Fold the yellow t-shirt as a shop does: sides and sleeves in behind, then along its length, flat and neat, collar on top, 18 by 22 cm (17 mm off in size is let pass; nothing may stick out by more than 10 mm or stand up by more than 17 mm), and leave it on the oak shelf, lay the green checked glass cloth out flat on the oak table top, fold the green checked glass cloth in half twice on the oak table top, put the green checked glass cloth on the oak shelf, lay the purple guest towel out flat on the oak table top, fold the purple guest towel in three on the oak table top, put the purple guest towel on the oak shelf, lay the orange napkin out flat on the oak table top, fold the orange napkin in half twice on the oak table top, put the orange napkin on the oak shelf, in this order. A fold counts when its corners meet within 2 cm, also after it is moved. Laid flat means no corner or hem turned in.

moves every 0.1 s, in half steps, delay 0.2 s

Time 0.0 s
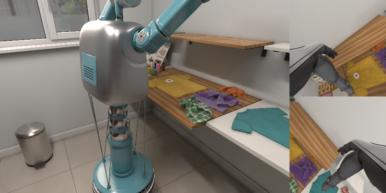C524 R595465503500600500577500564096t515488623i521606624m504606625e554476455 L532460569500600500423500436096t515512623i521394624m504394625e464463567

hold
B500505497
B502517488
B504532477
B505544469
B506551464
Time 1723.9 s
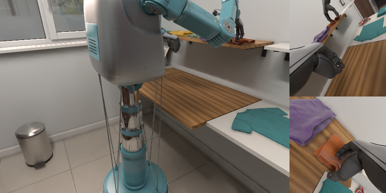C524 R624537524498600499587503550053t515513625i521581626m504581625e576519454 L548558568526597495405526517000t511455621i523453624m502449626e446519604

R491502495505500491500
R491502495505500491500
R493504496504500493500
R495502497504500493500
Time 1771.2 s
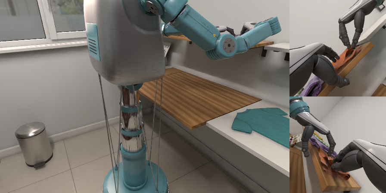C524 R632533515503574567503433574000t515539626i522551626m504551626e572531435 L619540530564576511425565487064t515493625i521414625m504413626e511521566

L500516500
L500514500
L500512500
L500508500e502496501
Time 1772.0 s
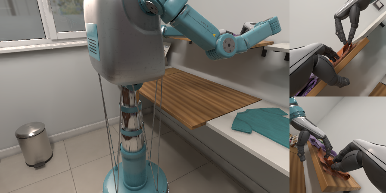C524 R632533515503574567503433574000t515539626i522551626m504551626e572531435 L619544530564576511425565487065t515493625i521413625m504413626e511523565

hold
R501502498t501511497i498492498m500497499 Li501501500m500501499
R500500496t500500499i499504501m500507501
R501500494t500479501i500525503m500526502
R500500496t501467499i500536501m500537500
R500500496t501467499i500535499m500528499 Lm501501500
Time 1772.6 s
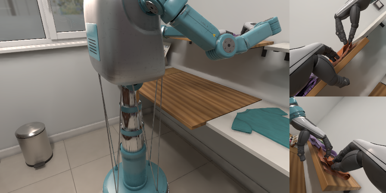C524 R632534515503574567503433574000t514538626i521551626m504552626e572531435 L619544530564576511425565487065t515493625i521413625m504413625e510523565

R500498496t500478498m500517498
R501504494t500481498i500511497m500508498
R502508492t500481498 Lm500501501
R501508491t500480497 Li499502500
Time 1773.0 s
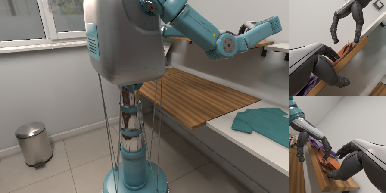C524 R632532514503574567503432574058t515514625i521587627m504587626e572531434 L619544530564576511425565487066t515494625i522412625m505413625e510523565

R500508493t500480497
R500510493t500480497
R501512494t500481498 Li500503500m500502500
R502512492t500482498
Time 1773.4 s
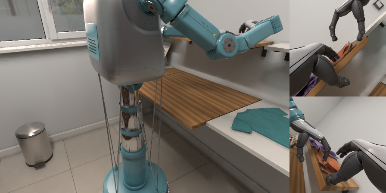C524 R632531513503574568503432574070t515507624i522592625m504592625e572531433 L619544530564576511425565487066t515494624i521412625m504413625e510523565

R501512491t500482497
R500512493t499482497 Li500503501m499502500
R501510494
R502510492
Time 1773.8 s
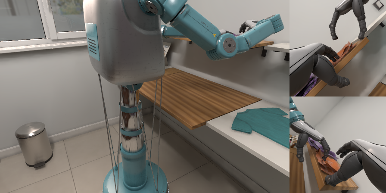C524 R632531512503574567503432574073t516503624i522592625m504592625e572531433 L619544530564576511425565487065t515494624i521413625m504413625e510523565

R502510492t500486497
R502508492t500488497
R501506494t500489497
R501506494t500491497 Li500502500m500501500
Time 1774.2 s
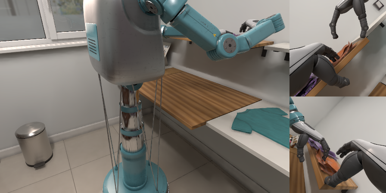C524 R632530511503574567503433574076t516501624i522592625m504592625e572531432 L619544530564576511425565487065t515494624i521413626m504413625e510523565

R501504494t499492497
R501502494t499495499 Lm501501500
R501494494t499506503 Li500502500
R500496496t500509503 Li500502499
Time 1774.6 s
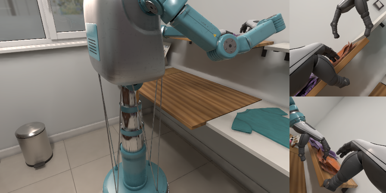C524 R632531509503574567503433574084t516493621i522592625m504592625e572531431 L619544530564576511425565487065t515494624i521413626m504413625e510523565

R500496496t500509502
R500496496t500505501 Lm500501499
R500498493
R497506489
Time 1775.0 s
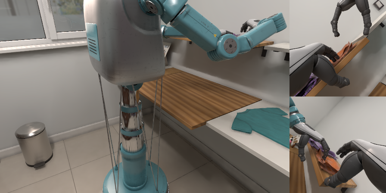C524 R632530508503574567503433574077t515500624i522592625m504592625e572531430 L619544530564576511425565487065t515494624i521413625m504413625e510523565

R495514488 Lm500501500
R496512491
hold
Li500503501m500501501
